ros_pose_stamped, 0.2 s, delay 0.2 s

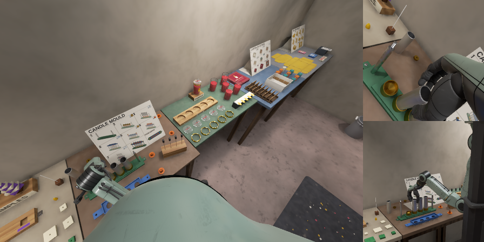R 404 371 134, 12 -10 -99, 73 68 2, 45, tips 19 24 149, 31 88 150, 8 89 150, -13 51 74. Base. Camera 105 -13 874, 62 -11 -78, -17 -99 0
pose: {position: {x: 0.4041, y: 0.3713, z: 0.1337}, orientation: {x: 0.398, y: 0.914, z: -0.022, w: 0.073}}
gripper: {position: 0.0449}
thumb: {thumb_x: 0.0191, thumb_y: 0.0242, thumb_z: 0.1487}
index: {index_x: 0.0313, index_y: 0.0878, index_z: 0.1500}
middle: {middle_x: 0.0083, middle_y: 0.0885, middle_z: 0.1499}
ring: {ring_x: -0.0133, ring_y: 0.0508, ring_z: 0.0736}
base: {forward: 0.0000, left: 0.0000, turn_left: 0.000}

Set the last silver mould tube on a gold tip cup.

pose: {position: {x: 0.4047, y: 0.3752, z: 0.1672}, orientation: {x: 0.398, y: 0.914, z: -0.022, w: 0.073}}
gripper: {position: 0.0448}
thumb: {thumb_x: 0.0192, thumb_y: 0.0241, thumb_z: 0.1485}
index: {index_x: 0.0312, index_y: 0.0880, index_z: 0.1500}
middle: {middle_x: 0.0083, middle_y: 0.0875, middle_z: 0.1499}
ring: {ring_x: -0.0133, ring_y: 0.0483, ring_z: 0.0793}
base: {forward: 0.0003, left: 0.0000, turn_left: 0.000}
